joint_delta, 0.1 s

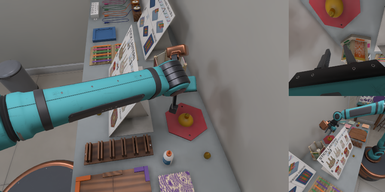R joints -52 5 99 21 44 -68, 485 635 162, 14 58 -80, -92 -22 -32, 42. Base. Camera 523 168 700, -25 56 -79, 92 39 -2

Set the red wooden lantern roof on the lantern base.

R540485572622400561500 B500500500
